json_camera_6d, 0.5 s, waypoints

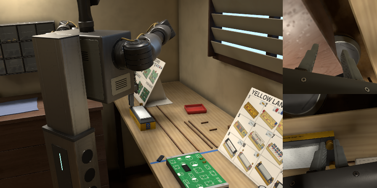R -57 54 1642, 6 95 32, -37 -28 89, 16. L -252 -22 1771, 5 95 32, 90 10 -43, 47. Base. Camera 1415, -6 -95 -32
{"right": {"position": [-0.057, 0.054, 1.642], "rotation": [-0.927, 0.168, -0.335, -0.371, -0.279, 0.886], "gripper": 0.016}, "left": {"position": [-0.252, -0.022, 1.771], "rotation": [0.438, -0.313, 0.843, 0.897, 0.095, -0.431], "gripper": 0.047}, "base": [0.000, 0.000, 0.000]}

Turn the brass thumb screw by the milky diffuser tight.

{"right": {"position": [-0.057, 0.054, 1.642], "rotation": [-0.663, -0.213, 0.718, 0.747, -0.253, 0.615], "gripper": 0.000}, "left": {"position": [-0.252, -0.022, 1.771], "rotation": [0.438, -0.313, 0.843, 0.897, 0.096, -0.431], "gripper": 0.047}, "base": [0.000, 0.000, 0.001]}
